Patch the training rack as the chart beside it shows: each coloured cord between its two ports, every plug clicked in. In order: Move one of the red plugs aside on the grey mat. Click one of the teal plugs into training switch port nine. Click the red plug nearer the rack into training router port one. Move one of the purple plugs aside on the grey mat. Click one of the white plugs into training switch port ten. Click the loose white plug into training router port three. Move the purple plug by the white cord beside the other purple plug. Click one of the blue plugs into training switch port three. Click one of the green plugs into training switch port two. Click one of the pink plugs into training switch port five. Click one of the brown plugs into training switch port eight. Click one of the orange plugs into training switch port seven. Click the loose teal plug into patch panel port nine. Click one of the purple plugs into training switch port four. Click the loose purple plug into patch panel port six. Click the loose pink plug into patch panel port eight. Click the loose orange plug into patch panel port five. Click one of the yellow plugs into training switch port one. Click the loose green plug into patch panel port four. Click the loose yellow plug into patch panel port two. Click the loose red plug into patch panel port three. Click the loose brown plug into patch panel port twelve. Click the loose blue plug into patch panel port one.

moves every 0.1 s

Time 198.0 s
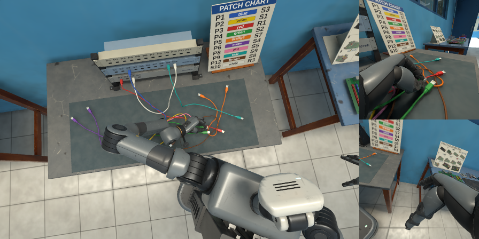C578 R688747244470595504519502598096t517487622i529606623m506607625r482607621e653715143 L538794299566574491458527413003t518463623i524447625m506441624r487459558e449696272

L500456502500490500500t500489496m500505498
L493453506500486500500t501488496m500506498r500499499
L485457512500483499500t501486495i499509496m500507497r500499499
L474464518500482499500t501484494i499510496
L465473522501483499500m500508496
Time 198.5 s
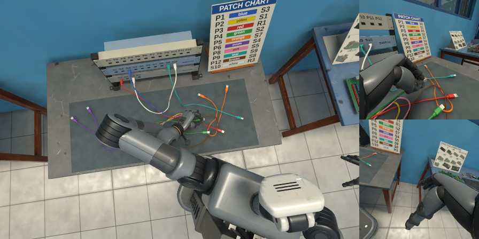C578 R688747244470595504519502598096t517487622i529606623m506607625r482607621e653715143 L529772306566575509484526405003t517463623i524447625m506441624r486458556e455669275

L461479524501483499500
L459481525501483499500t502484495
L458482525501483499500
L457483525501482499500
L456484523501481499500
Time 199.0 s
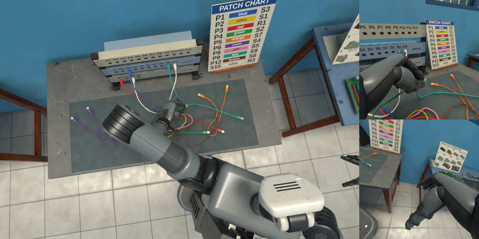C578 R688747244470595504519502598096t517487622i529606623m506607625r482607621e653715143 L507763320560574530515526405003t517463623i524447625m506441624r486457556e466652277

L456484521501481499500
L454484518501480499500
L453485514501479499500
L452485510501479499500
L452486506500478500500
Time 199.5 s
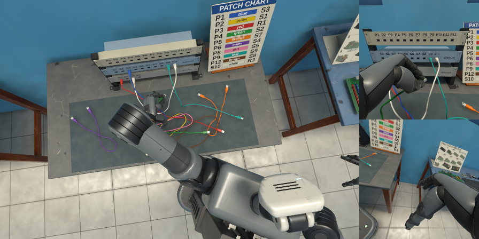C578 R688747244470595504519502598096t517487622i529606623m506607625r482607621e653715143 L481755328545574551550527417003t517463623i524447625m506441624r486457556e473644276

L451486505500477500500e507488492
L451485505501477500500e503489487
L451487506501478500500e503491489
L452490508500478500500e503494494
L452495514500477500500e498500498
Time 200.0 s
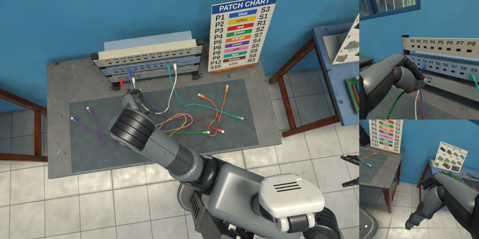C578 R688747244470595504519502598096t517487622i529606623m506607625r482607621e653715143 L453748332520574565579527445003t517463623i524447625m506441624r486457556e476638271

L456502521501478500500
L464508530501479500500
L472509537500480500500
L482509536500485500500
L491509530500491500500
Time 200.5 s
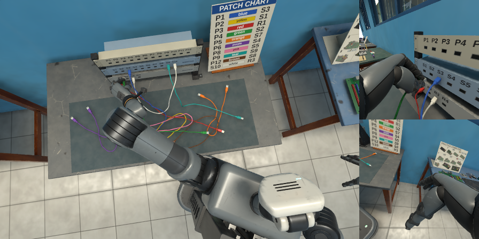C578 R688747244470595504519502598096t517487622i529606623m506607625r482607621e653715143 L437753349499573568593527473003t517463623i524447625m506441624r486457556e469645274

L497507520
L499504511
Lt501486495m500508497
L500500501t501489496i499508497m500506498
hold
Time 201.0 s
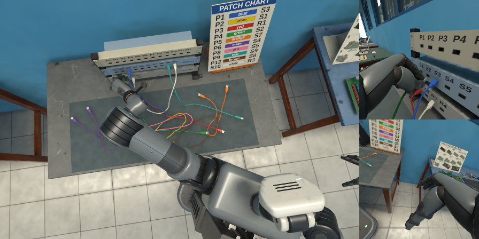C578 R688747244470595504519502598096t517487622i529606623m506607625r482607621e653715143 L436754353497573568593527475003t517463623i524447625m506440625r486457556e466649275

hold
hold
hold
hold
L500499504501499503500
L499497507502499505500
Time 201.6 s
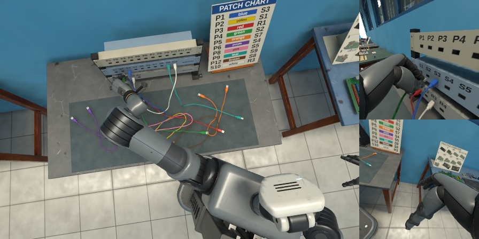C578 R688747244470595504519502598096t517487622i529606623m506607625r482607621e653715143 L436754354496573569593529476003t517463623i524447625m506441625r486457556e466650275

L499498506502499505500
L499498503
L500499501501500502500
hold
L500500500500500500500
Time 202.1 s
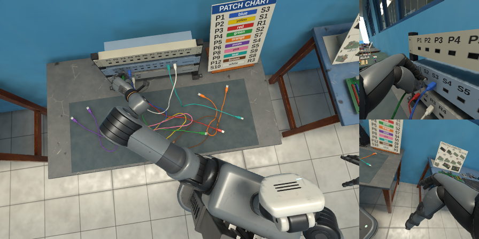C578 R688747244470595504519502598096t517487622i529606623m506607625r482607621e653715143 L436753355491571570591534477003t517463623i524447625m506441625r486457556e464652275

hold
hold
hold
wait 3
L499501501
L499501502499500500500
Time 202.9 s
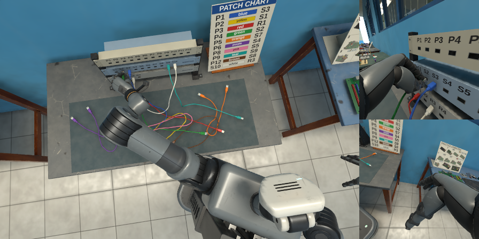C578 R688747244470595504519502598096t517487622i529606623m506607625r482607621e653715143 L435754356491571570591534477003t517463623i524447625m506441625r486457556e464652275

L499500503
L499499503
L500500504
L500500505
L500501507t501487496
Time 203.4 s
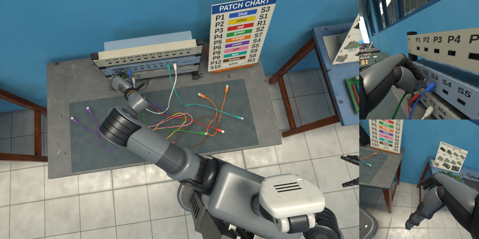C578 R688747243470595504519502598096t517487622i529606623m506607625r482607621e653715143 L435754357491572569591534477003t517464623i524449625m506441624r486457556e464653276

L500501508t501485495m500506497
L499502508t501483494m500507497
L499502508i500505498
hold
R499500502 L500502508
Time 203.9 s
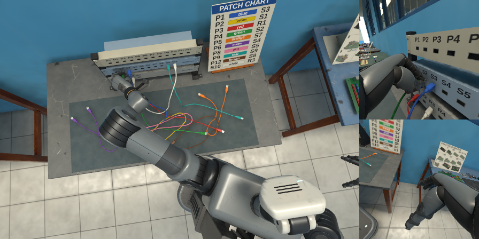C578 R688747243470595504519502598096t517487622i529606623m506607625r482607621e653715143 L435754358491572569591534477000t517464623i524452623m506441624r486457556e463654276

hold
hold
hold
hold
L499502506
L498501504
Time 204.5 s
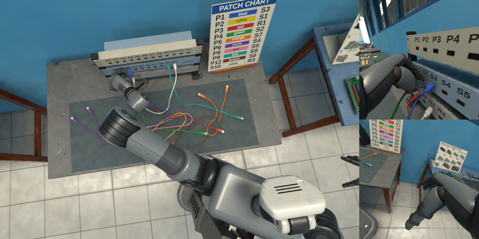C578 R688747243470595504519502598096t517487622i529606623m506607625r482607621e653715143 L435754358491572569591534477000t517464623i524452623m506441624r486457556e463653276

L499502505
L500502507
L500502508
L499503509
hold
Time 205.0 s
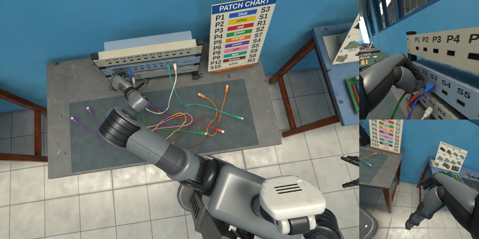C578 R688747243470595504519502598096t517487622i529606623m506607625r482607621e653715143 L435754358491572569591534477000t517464623i524452623m506441624r486457556e463654276

hold
hold
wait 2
L499502506
L498502504
L499502505
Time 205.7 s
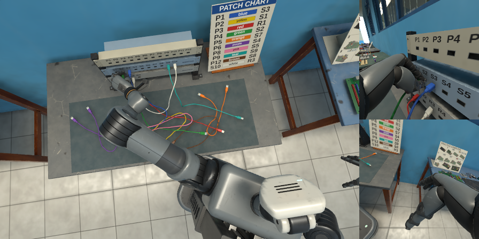C578 R688747243470595504519502598096t517487622i529606623m506607625r482607621e653715143 L435754358491572569591534477000t517464623i524452623m506441624r486457556e464653276

L500502508
L500503509
L499503510
L499503510
hold
hold
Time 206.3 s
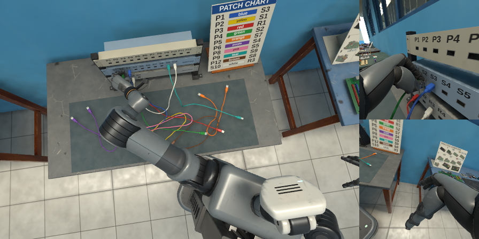C578 R688747243470595504519502598096t517487622i529606623m506607625r482607621e653715143 L435754358491572569591534477000t517464623i524453623m506441624r486457556e463654276

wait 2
L499502503
L500501497500500500500
L500501495
L501500493
R500500500 L501499493t502489496i500503499m500506498
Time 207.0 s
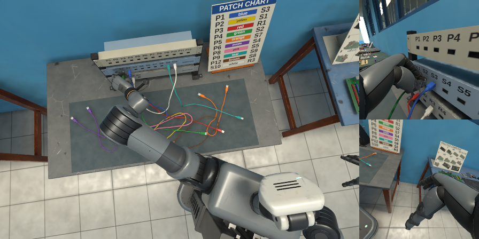C578 R688747244470595504519502598096t517487622i529606623m506607625r482607621e653715142 L435754356491572569591533477000t517462623i524452623m506440625r486457556e465652276

L500499495
hold
L499501500m500507497
hold
hold
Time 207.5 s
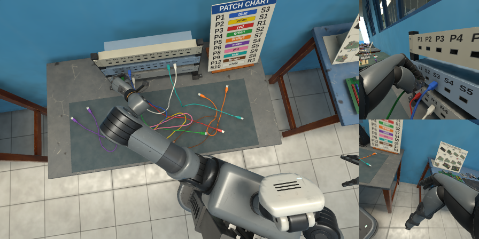C578 R688747244470595504519502598096t517487622i529606623m506607625r482607621e653715143 L435754355491572569591534477000t518462623i524452624m506440625r486457556e465652276

hold
R501500499 L502500501
hold
hold
L501493492
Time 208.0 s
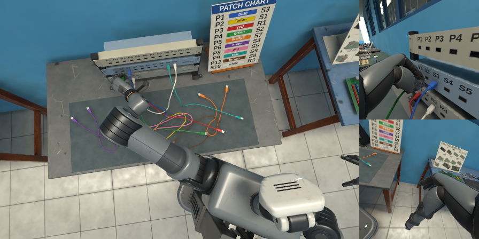C578 R688747244470595504519502598096t517487622i529606623m506607625r482607621e653715143 L435754355491572569591534477000t518462623i524452624m506440625r486457556e465652276

L502485483t500490497
L505479471
L505478461t500489496i500504498e523471485
L500485455e514479482
L492497455t501487495m500508496e506489488
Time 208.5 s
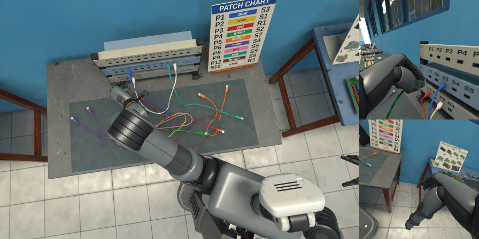C578 R688747244470595504519502598096t517487622i529606623m506607625r482607621e653715143 L437745339491572569591534477000t517462623i524452623m506440625r486457556e474639270

L479514463t501486495i500505498m500509496e492506499
L468528474499499500500t501485495m500510496
L463535482499493499500t501488496m500508497
L462535486500486498500t501486495m500509496
L464536487500482498500t502485495m500510496
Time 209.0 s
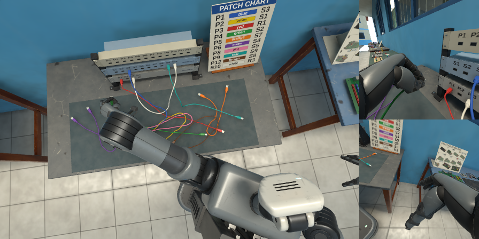C578 R688747244470595504519502598096t517487622i529606623m506607625r482607621e653715143 L423756325487572568593533484000t517462623i524452624m506440625r486457556e465649272

L466536488500481499500i500506498
L469539490500481499500
L473543492500481498500
L480548494500481498500
L487548497500483499500
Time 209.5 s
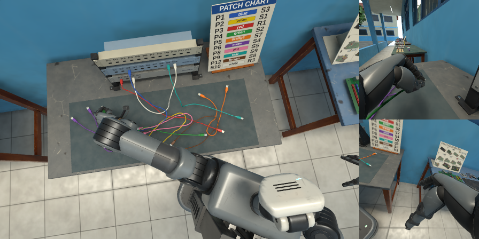C578 R688747244470595504519502598096t517487622i529606623m506607625r482607621e653715143 L405780319465573559594529519000t518462623i524452624m506440625r486457556e453670272

L494541498500488499500t501484494m500511495
L499531500500493499500
L500519500
L501510500t501489496i500504498m500509496
L501504500
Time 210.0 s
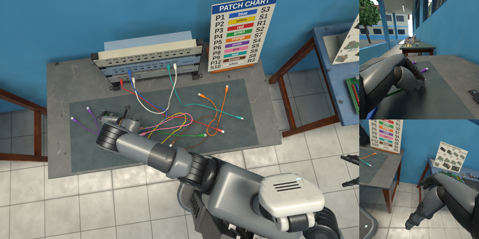C578 R688747244470595504519502598096t517487622i529606623m506607625r482607621e653715143 L403795318459573555591529529000t517462623i524452624m506440625r486457556e449686272

hold
hold
L500503500
L500506500
L500507500
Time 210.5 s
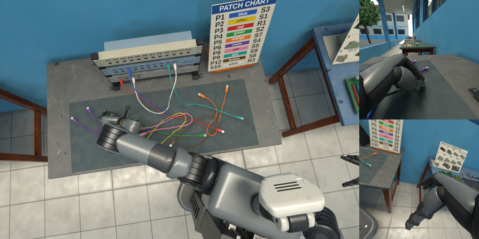C578 R688747244470595504519502598096t517487622i529606623m506607625r482607621e653715143 L403797318460573555591529529000t517463623i524452623m506440625r486457556e449687272

L500506500
L500504500
L500503500
L500502500
hold
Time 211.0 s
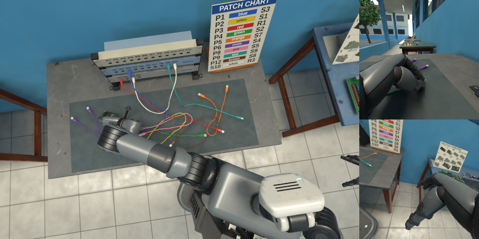C578 R688747244470595504519502598096t517487622i529606623m506607625r482607621e653715143 L403799318460573555591529529000t517463623i524452623m506440625r486457556e449690271

hold
hold
L500502500
L500504500
hold
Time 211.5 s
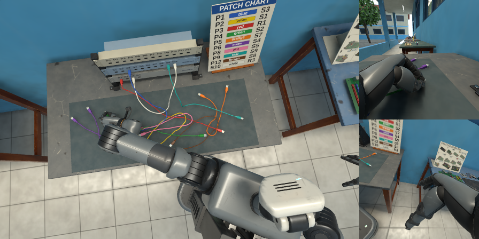C578 R688747244470595504519502598096t517487622i529606623m506607625r482607621e653715143 L403800318459573555591529529000t517463623i524452623m506440625r486457556e448691271

L500502500t502488496
Lt502489497
Lt501488496m500509496
hold
L500501500t500495499i500502500m500504499
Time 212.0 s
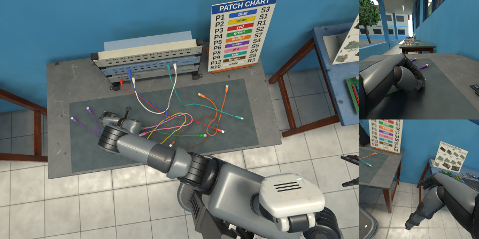C578 R688747244470595504519502598096t517487622i529606623m506607625r482607621e653715143 L403800318459573555591529529000t518463623i524452623m506440625r486457556e448691271

Lt500501500i500499500m500499500
Lt500501500i500499500m500499500
Lt500502500i500496500m500498500
Li500495500m500498500
L500500500t500504500i501491501m500496500r500500501
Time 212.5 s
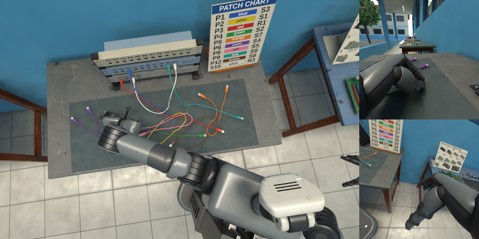C578 R688747244470595504519502598096t517487622i529606623m506607625r482607621e653715143 L403800318459573555591529529004t518465624i524453624m506438625r486457556e448691271

Lt500507500i502481500m500495500r500501505
Lt499505500i502480500m500497500r500503506
Li502484499r500502507
Lt499502500i500496500m500501499r500501505
Lt499502500i500502501r500500504
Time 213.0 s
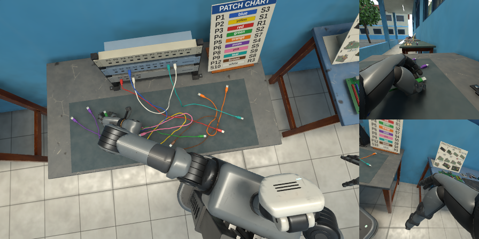C578 R688747244470595504519502598096t517487622i529606623m506607625r482607621e653715143 L403800318459573555591529529021t518470623i526431623m506434625r487460564e448691271

L500499500t499503500i500504501m500501500
L500498500
hold
Lt500499500
L500499500t500499500
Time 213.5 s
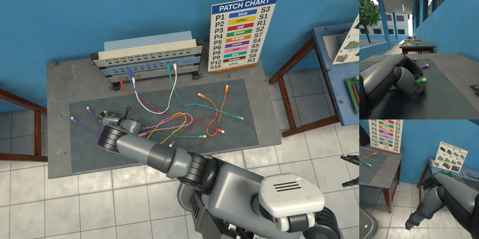C578 R688747244470595504519502598096t517487622i529606623m506607625r482607621e653715143 L403800318460573555591528529022t517472623i525434624m506435625r487460566e448690271

hold
hold
hold
L499500499499503500500
L499501498498507499500
